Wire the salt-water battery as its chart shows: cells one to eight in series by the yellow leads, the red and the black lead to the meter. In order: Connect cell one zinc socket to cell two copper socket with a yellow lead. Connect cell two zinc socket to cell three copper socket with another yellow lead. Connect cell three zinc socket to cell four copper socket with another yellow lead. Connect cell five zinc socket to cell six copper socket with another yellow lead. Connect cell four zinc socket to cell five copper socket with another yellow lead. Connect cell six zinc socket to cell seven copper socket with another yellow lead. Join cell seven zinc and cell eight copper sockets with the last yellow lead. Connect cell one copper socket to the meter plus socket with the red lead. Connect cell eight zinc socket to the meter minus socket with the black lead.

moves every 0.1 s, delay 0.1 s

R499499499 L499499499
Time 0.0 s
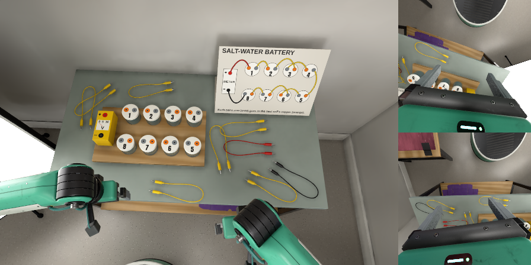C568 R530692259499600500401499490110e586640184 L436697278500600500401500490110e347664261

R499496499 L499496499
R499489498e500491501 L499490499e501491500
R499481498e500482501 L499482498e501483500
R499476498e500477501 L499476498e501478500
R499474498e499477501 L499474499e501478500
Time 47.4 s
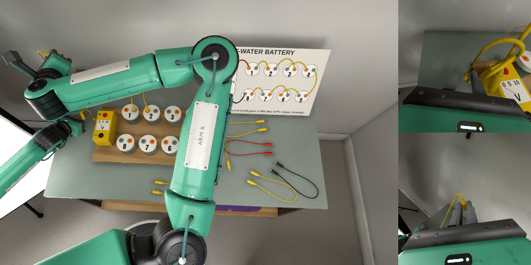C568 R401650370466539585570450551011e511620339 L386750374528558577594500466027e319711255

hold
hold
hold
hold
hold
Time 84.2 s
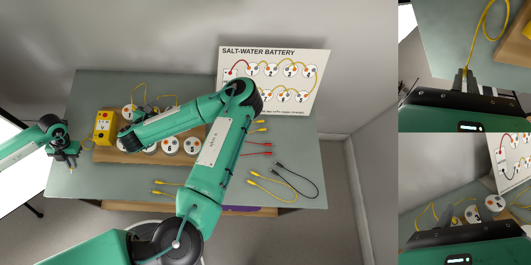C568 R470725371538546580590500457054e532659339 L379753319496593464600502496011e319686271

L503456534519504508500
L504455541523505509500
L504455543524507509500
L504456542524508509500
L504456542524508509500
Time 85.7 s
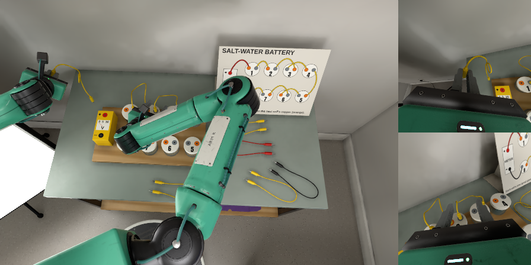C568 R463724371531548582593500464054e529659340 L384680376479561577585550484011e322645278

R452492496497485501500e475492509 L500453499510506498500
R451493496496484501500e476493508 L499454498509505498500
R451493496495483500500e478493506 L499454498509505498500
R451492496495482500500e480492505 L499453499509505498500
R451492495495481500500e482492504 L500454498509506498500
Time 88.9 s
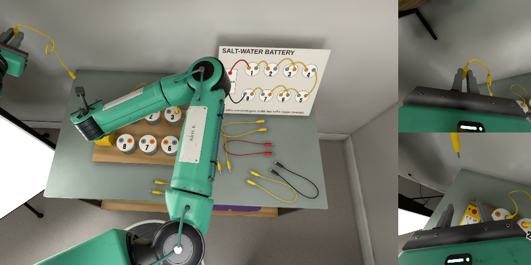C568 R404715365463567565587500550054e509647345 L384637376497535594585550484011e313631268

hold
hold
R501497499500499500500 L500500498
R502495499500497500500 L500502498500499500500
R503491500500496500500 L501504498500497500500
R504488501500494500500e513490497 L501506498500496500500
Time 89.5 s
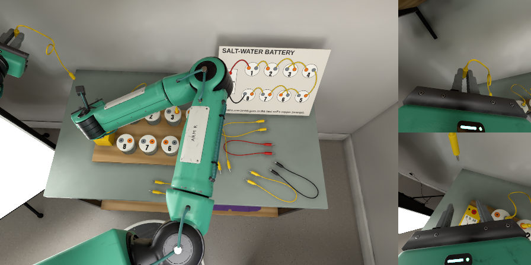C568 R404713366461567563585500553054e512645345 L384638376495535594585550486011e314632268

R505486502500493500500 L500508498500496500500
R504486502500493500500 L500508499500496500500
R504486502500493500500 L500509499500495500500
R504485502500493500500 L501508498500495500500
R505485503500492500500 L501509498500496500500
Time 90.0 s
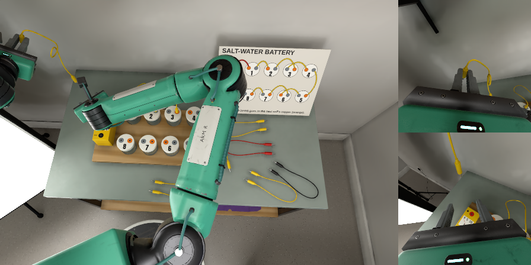C568 R407707367453567558578500563054e519641343 L384643376488535593586550492011e315632270

R504486502500492500500 L500509498500496500500
R504487502500494500500 L500508498500496500500
R503489501500495500500e506491495 L500507498500496500500
L500505498500497500500
R500497499500499499500 L499503498500498500500
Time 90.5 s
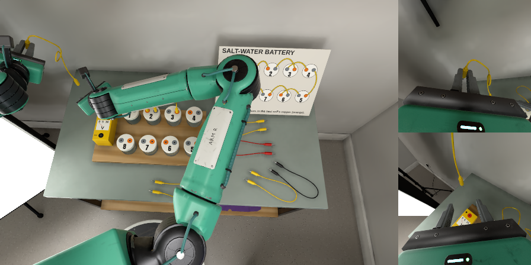C568 R409700369446566552570500572054e526637339 L385648376481535592587550499011e318635273

hold
hold
hold
hold
hold
hold
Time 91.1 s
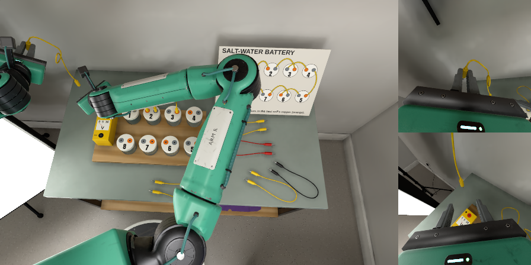C568 R409700369447567552569500572054e526636339 L385648376480535591587550500011e318635274

R499499498
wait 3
R494500503501500501500
R488502509
R480504517501500502500
R474505522502500502500e476506509 L499499499
R475504521502500502500e475503508
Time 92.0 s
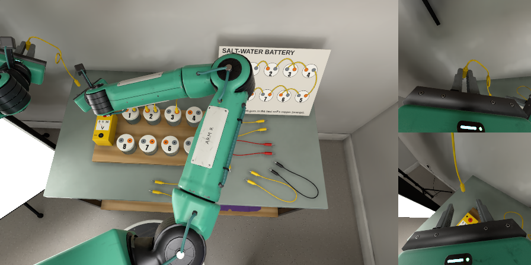C568 R402702375445565552569500572054e519638342 L385648376480535591587550500011e318635273

R479501518
R486500512
R492499506
R496498502
hold
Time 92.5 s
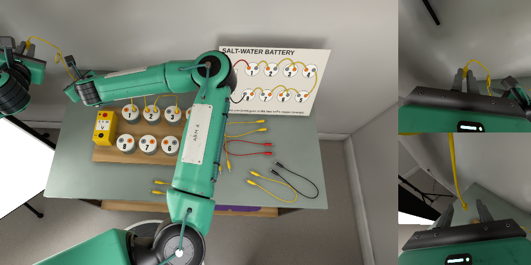C568 R394703383444564553569500572054e512639344 L385648376480535591587550500011e318635274

hold
R500499499501500500460
R500499499501500500460
R500499499500500500460
R500498499500500500476
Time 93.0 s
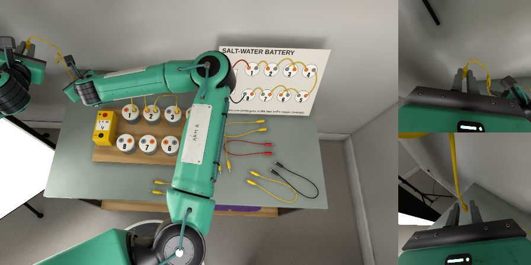C568 R394703383444563554569500572014e512639344 L385648376480535591587550500011e318635274

hold
hold
R499499498
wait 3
R500498498500498500500 L500496498501502500500
R500498497500495500500 L500493498501504500500
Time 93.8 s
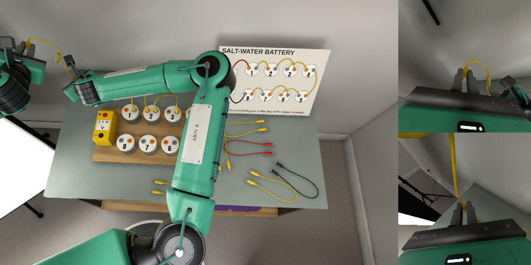C568 R393703383444563553569500572010e512639344 L385648376480535591587550499011e318635273

R501497495500492500500 L499488498500507500500
R501496494499488499500 L500485498500510500500
R501495493499486498500e502483496 L500483498500511500500
R500495492499486499500e499481496 L499482499500512499500
R500496492499486499500 L499481499500512499500
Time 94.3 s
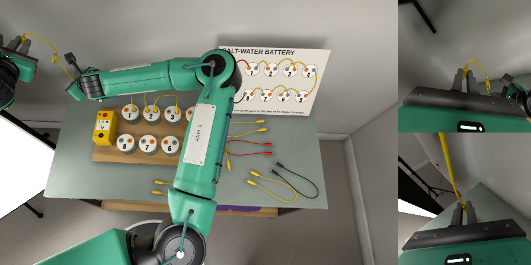C568 R394701381435564541553500585010e515632342 L385641376495535593585550485011e312633268

R501496492500486498500e499486496 L499482499500512500500e491495491
R501495493500486499500e502494498 L500482499500512500500e492494490
R501494493499486499500e503503500 L500481498501512500500
R501495492499486499500e506513502 L500482498501512500500
R501495492500485499500 L499482498500512500500
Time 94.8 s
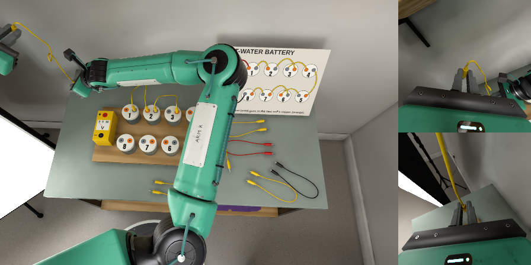C568 R394698378428566522529500596010e518630340 L385631376517535592580550466011e308630262

R501495492500485499500 L500483499500511500500
R501495493500487499500 L500483499500510500500
R500496494500490500500 L500487498501508500500
R500497496500494500500 L499491498501505499500
R500498497500497500500 L500496498
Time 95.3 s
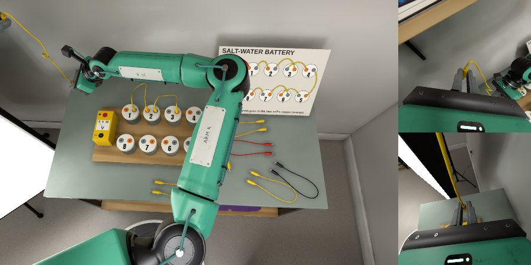C568 R395697375426567506508500600010e521640342 L385624376532535588573550453011e306629260

L500498498500501500500
hold
hold
R500506499
R500513499
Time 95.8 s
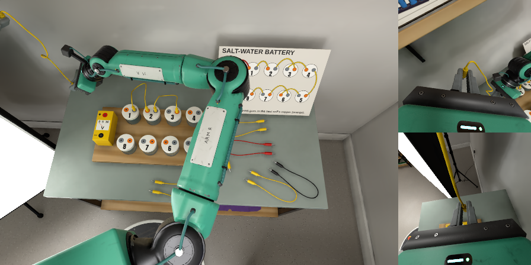C568 R395697375425567504505500600010e521642342 L385623376535535587572550451011e306629260

R499518498
R499519498
R500518499
R500514499
R500505498
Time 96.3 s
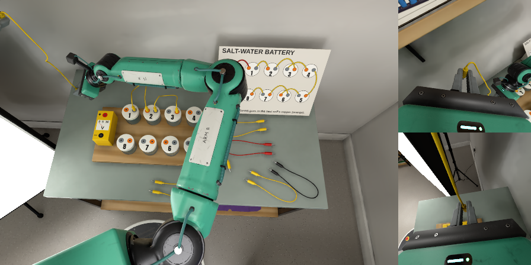C568 R395707375426567504505500600010e520646343 L385623376535535587572550451011e306629260

R500495498
R500488498
R500485499
R500490499
hold
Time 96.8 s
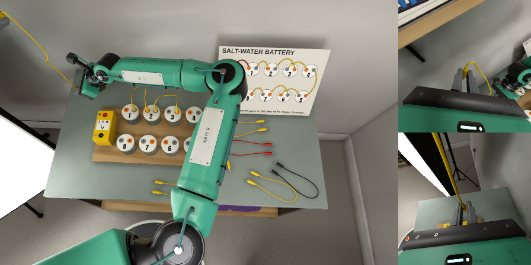C568 R395703375426567504505500600010e521645342 L385623376535535587572550451011e306629260

hold
R500499499500500500540
R500499498500500500540
R500499498500500500540
R500499499500500500524
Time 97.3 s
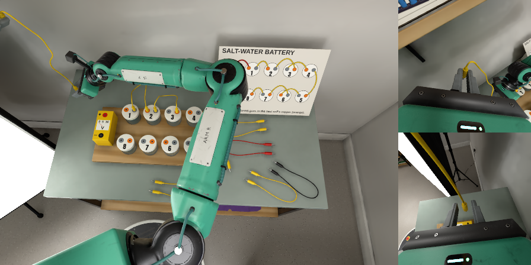C568 R395703375426567504505500600050e521645342 L385623376535535587572550451011e306629260

hold
hold
hold
hold
hold
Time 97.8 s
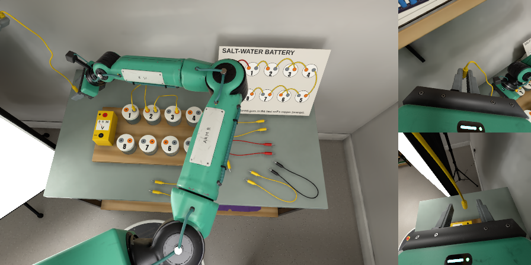C568 R395703375426567504505500600055e521645342 L385623376535535587572550451011e306629260

R502498498
R505498498
R514499498 L500500498500499500500
R521500498501501500500e517500494 L500502498500497500500
R522506497501505500500e514494494 L499506498500494500500
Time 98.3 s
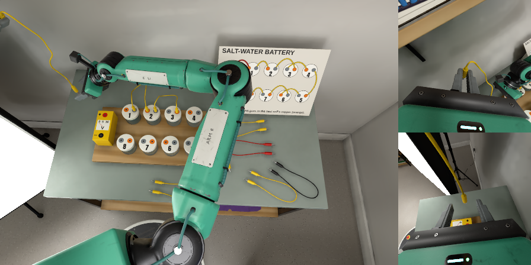C568 R400703374426567505506500600055e526645340 L384624376533535588573550453011e306629260

R519511497500510500500 L498509498500492500500
R512515498500513499500 L497510498500492500500
R506516499500514499500 L497509498500492500500
R503515499500514500500e489483501 L497508498500492500500
R503513498500511500500e495500502 L497509498500491500500
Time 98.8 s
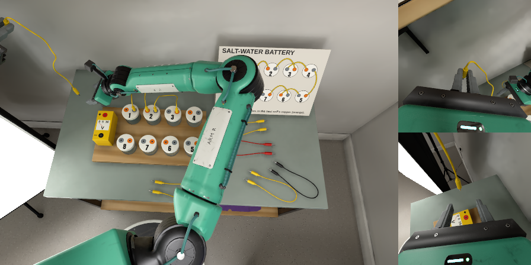C568 R407711374429567522529500596055e527635339 L383629375519535592579550464011e307630262

R503509498500509500500e501510502 L498511498501490500500
R502504499 L498512498501489500500
L497512498500489500500
L496512498500489500500e508500508
L496512498500489500500
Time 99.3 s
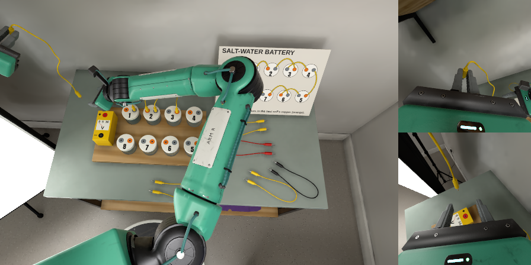C568 R408714374431567527536500593055e527638339 L382636375500534594585550481011e310631265

L498509498500492500500
L499505498500495500500
L498502498500497500500
hold
hold
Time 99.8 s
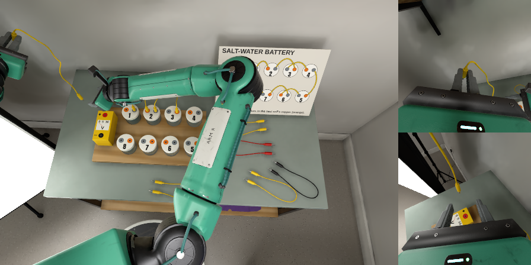C568 R408714374431567527536500593055e527638339 L381639375492534594586550489011e312631267

L500499498
hold
hold
hold
hold
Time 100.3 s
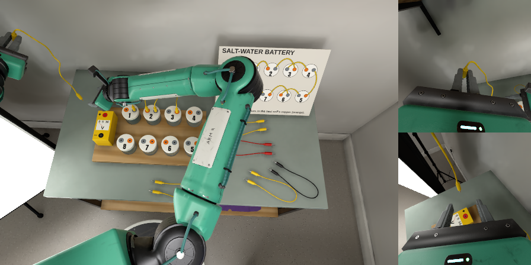C568 R408714374431567527536500593055e527638339 L381639375492534594586550489011e312631267

hold
hold
hold
hold
hold
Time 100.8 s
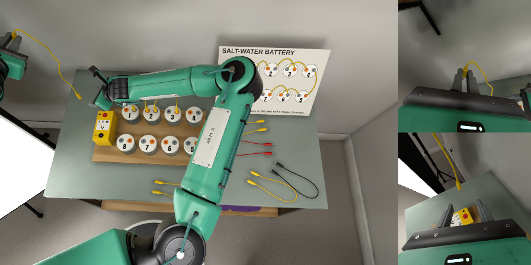C568 R408714374431567527536500593055e527638339 L381639375492534594586550489011e312631267

hold
hold
hold
hold
hold
R493501499
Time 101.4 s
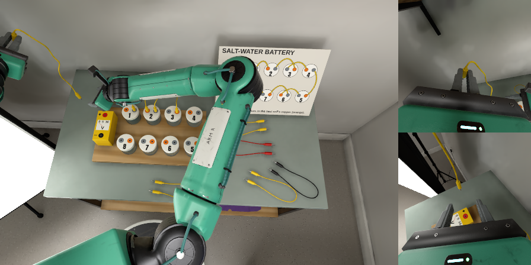C568 R408714374431567527536500593055e527638339 L381639375492534594586550489011e312631267

R485502501
R474505503
R468505505500501499500
R469504505e464502510
R474501505
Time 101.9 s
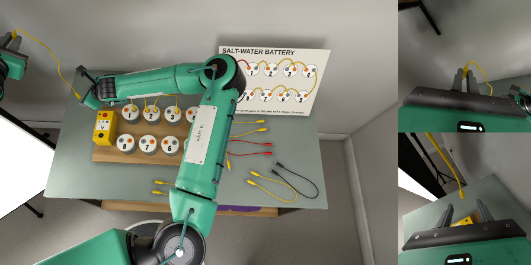C568 R394717377432568527537500593055e514640344 L381639375492535593586550489011e312631267

R483499504
R490499502
hold
R499499499
hold
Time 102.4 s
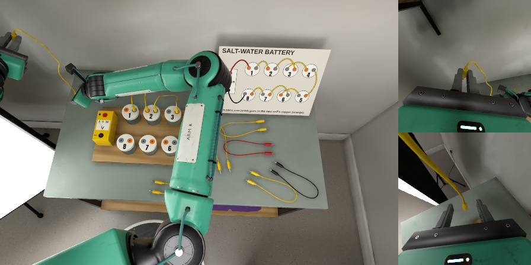C568 R389717378432568527537500593055e508640345 L381639375492534594586550489011e312631267

R500499499
R499499499500500500490
R498499499
R496500500
hold
hold
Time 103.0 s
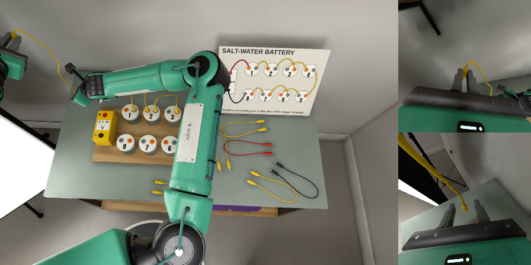C568 R388717379432568527537500593045e507640345 L381639375492534594586550489011e312631267

hold
R500498498500500500460
R500499498500500500460
R499499498500500500461
hold
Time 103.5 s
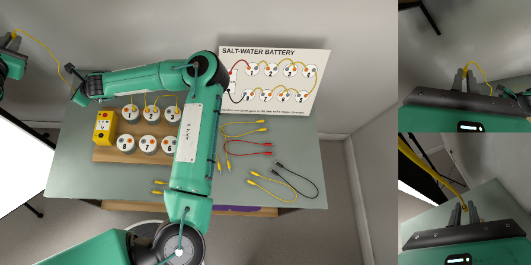C568 R388717379431568527537500593011e507640345 L381639375492534594586550489011e312631267

R500499499
hold
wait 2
B499500496
B497500485
B494499470
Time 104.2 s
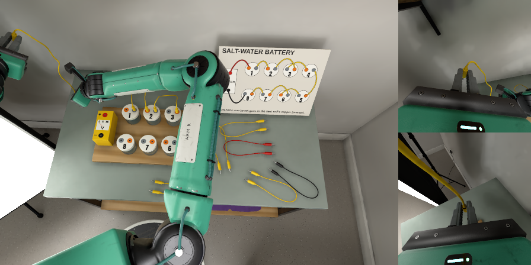C568 R388717379432568527537500593011e508640344 L382639375492534594586550489011e312631268

B491499455
B488499443
B486499436
B486499433
B486500433
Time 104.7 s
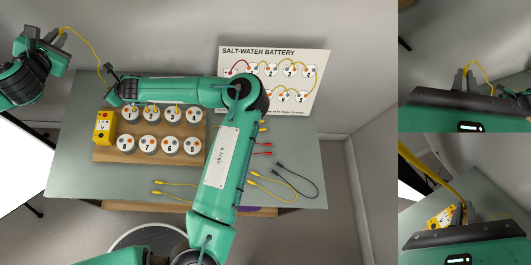C568 R428717381439568541556500583011e541640319 L421639378512534593582550471011e333631290

B487500439
B489499448
B492499461
B495500475
hold
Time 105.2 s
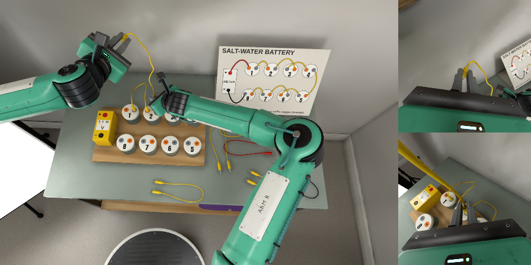C568 R464717375447567551570500571011e560640297 L456639374529534589575550457011e350631301

hold
hold
hold
hold
hold
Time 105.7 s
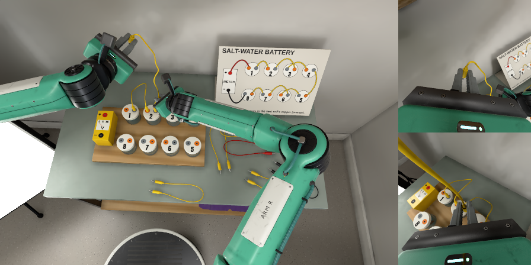C568 R466717375448568552571500570011e561640295 L458640374530535589574550455011e352631303

hold
hold
R504495499500502500500 L499508500499497498500
R512490499501505500500 L499520502498493496500
R527489500502510501500 L500537506497489493500
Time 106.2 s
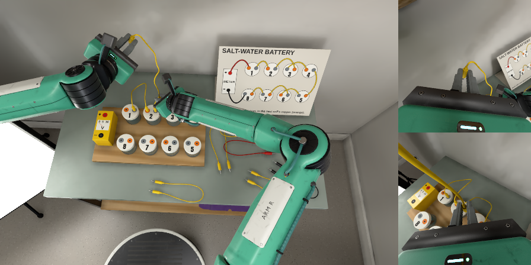C568 R468716375449568554573500569011e564640294 L458642374528535589577548457011e353634304

R540493501502515502500e527513482 L501551509496484489500
R545502502502517502500e527518481 L501558511495481487500
R541512501502516501500e522525484 L500557511496480486500
R531523499502512501500e514529489 L499552512498480486500e526536508
R521532497501508500500e508530494 L498546512498479485500e529520506
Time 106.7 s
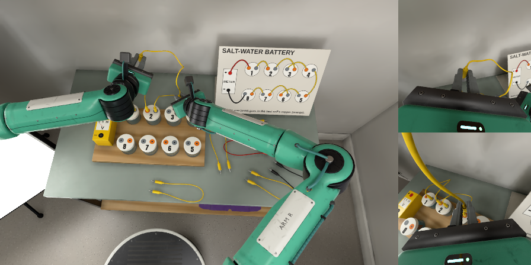C568 R489718375464565567588500547011e577651284 L459671380507538592595526482011e365654309

R512533497501505500500e502527498 L498540511499479484500e530505504
R506528498501503500500 L499533510501481486500e531502504
R502520498 L499522507501486490500e523502502
R499511499500501500500 L499512503500491494500e515501501
R498504499 L498505500500496497500e508502501
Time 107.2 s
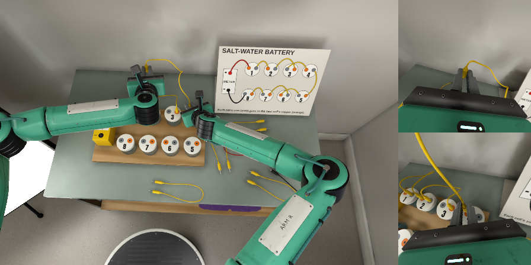C568 R494733375469564570591500541011e578661283 L459689386486539591599503514011e377655310

Le503501500
L498499499
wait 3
R500499499 L499498499
L500498499
hold
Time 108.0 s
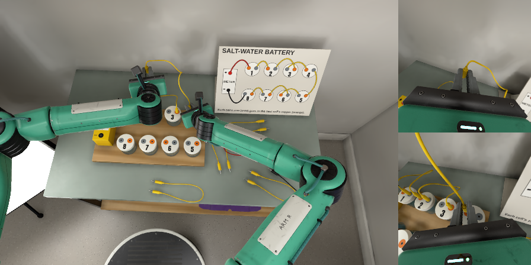C568 R494734375469564570592500540011e578662283 L459690386484540590599500517011e379655310

hold
hold
R500501499
R500505499
R500507499
R499507499
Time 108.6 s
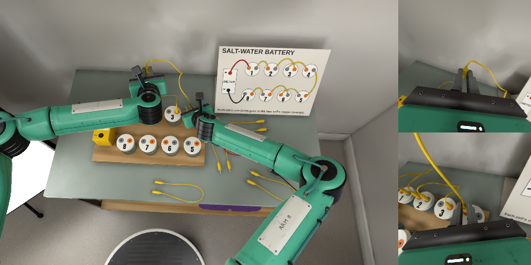C568 R495735375469564570592500540011e578663283 L459690386484540590599500517011e379655310

R499506499
R499504499
hold
R499502499
hold
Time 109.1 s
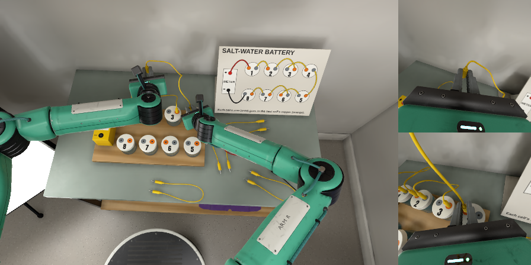C568 R495738375469564571592500540011e578665283 L459690386484539590599500517011e379655310

hold
R499505499
R499509499
R499511499
R500512499
hold
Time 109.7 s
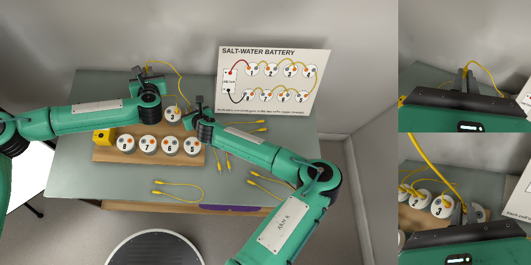C568 R495740375469563571592500540011e577667283 L459690386484539591599500517011e379655311

hold
L499499500
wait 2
R499502499
R500499499
R500498499
hold
